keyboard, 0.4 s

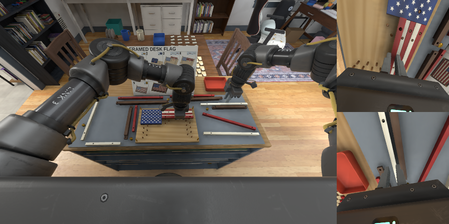R 356 569 477, 0 100 0, 1 0 -100, 17. L 53 572 356, 0 99 12, -2 -12 99, 12. Base. Head 0 56. Camera 638, 0 83 56, 100 0 0

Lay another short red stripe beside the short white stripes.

L> f9 w3 k5 x12
